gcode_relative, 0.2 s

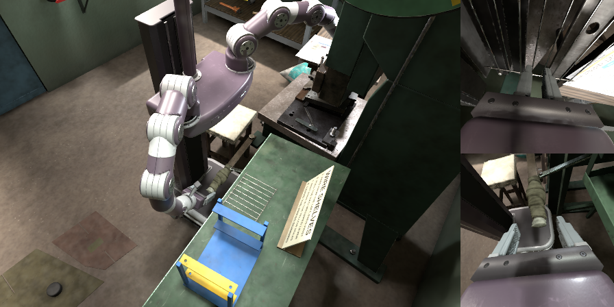R 154 -215 661, -4 82 -57, 100 5 0, 75. L 445 635 870, 42 9 -90, -22 98 0, 24. Base. Camera 623 -704 1786, -35 51 -79, 82 57 1

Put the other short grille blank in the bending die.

T2 G91 G1 X1.0 Y-1.3 Z-1.2 A0.0 B0.0 C0.0 S0.0
